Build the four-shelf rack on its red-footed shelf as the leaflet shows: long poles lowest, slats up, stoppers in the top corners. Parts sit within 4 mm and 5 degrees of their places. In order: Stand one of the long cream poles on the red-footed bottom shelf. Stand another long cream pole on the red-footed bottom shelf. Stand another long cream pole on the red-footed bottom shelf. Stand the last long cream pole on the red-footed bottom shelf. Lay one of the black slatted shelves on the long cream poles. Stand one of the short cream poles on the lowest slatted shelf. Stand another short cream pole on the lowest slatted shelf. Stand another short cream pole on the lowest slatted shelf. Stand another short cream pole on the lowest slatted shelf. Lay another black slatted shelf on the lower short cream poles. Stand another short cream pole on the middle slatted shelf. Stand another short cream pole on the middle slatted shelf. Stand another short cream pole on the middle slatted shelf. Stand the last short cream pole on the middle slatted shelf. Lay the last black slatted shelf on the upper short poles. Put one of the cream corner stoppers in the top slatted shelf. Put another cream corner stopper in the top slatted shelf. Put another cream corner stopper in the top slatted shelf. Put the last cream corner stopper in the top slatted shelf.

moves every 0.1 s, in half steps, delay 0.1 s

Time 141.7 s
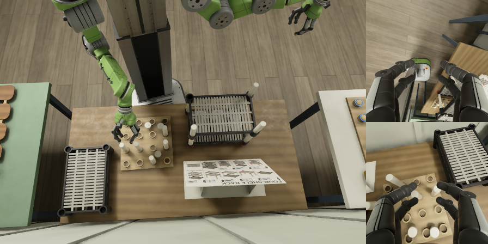C570 R432772325491579440401500515039t519472647i518528647m482528646r482473646e402729431 L643731458483598495530500405051t518534647i518466647m482466647r482533647e579677446

R475526497
hold
hold
hold
R498512500t500501500i500499500m500499500
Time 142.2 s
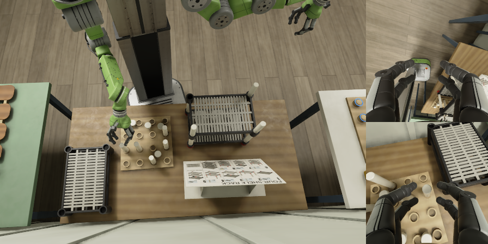C570 R428777324491579439401500515039t519472647i518528647m482528646r482473646e403729433 L643731458483598495530500405051t518534647i518466647m482466647r482533647e579677446

R498526500t500508498i500489497m500490498r500510498
R500542500t500502500i500498500m500498500r500502500
R500550498t500505499i500493499m500493499r500507499
R498544498t500513496i500482494m500482494r500518494
R498530500t500499501i500501501m500501501r500499501
